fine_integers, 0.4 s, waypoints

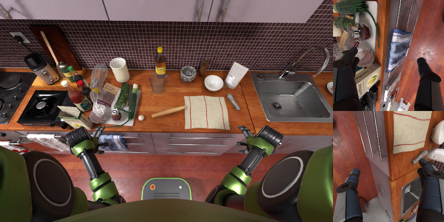R 372 -431 1017, 55 -1 -84, 84 0 55, 126, tips 0 -75 146, 12 74 147, -12 74 147. L 373 389 1001, 55 0 -84, -84 -1 -55, 126, tips 0 75 145, 12 -74 147, -12 -74 147. Base. Head 0 60. Camera 96 14 1829, 50 -1 -87, 0 -100 1
37156,-43130,101742,18903,18886,5546,12610,0,-7486,14558,1151,7366,14673,-1152,7366,14673,37264,38876,100067,-18988,18868,-5675,12610,0,7518,14543,1152,-7408,14653,-1151,-7408,14653,0,0,0,1,10496

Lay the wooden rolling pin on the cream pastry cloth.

37273,-43965,101343,18957,18899,5622,12610,0,-7483,14560,1152,7360,14675,-1152,7360,14675,37356,38056,100344,-18946,18869,-5579,12610,0,7520,14542,1151,-7410,14652,-1151,-7410,14652,2143,-8576,0,6,10493
